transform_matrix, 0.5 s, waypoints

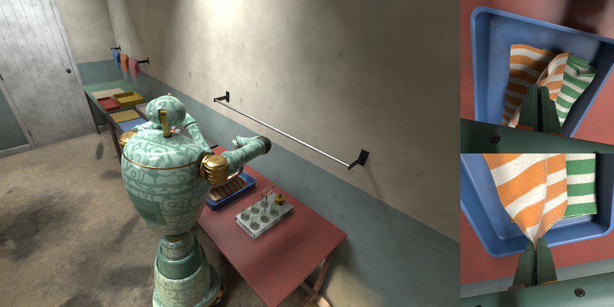R 536 -166 135, 12 -6 -99, 42 91 0, 3. L 318 -59 141, 12 -5 -99, 42 91 1, 3. Base. Camera -656 -632 1084, 76 35 -55, 43 -90 2
right matrix: -0.897 0.425 0.121 0.536 0.420 0.905 -0.061 -0.166 -0.136 -0.004 -0.991 0.135; gripper: 0.003
left matrix: -0.897 0.424 0.123 0.318 0.421 0.906 -0.051 -0.059 -0.133 0.006 -0.991 0.141; gripper: 0.003
base: 0.000 0.000 0.000

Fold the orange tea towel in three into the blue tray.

right matrix: -0.897 0.425 0.120 0.530 0.420 0.905 -0.062 -0.179 -0.135 -0.005 -0.991 0.125; gripper: 0.000
left matrix: -0.895 0.427 0.125 0.312 0.423 0.904 -0.059 -0.073 -0.139 0.000 -0.990 0.131; gripper: 0.000
base: 0.000 0.000 0.001
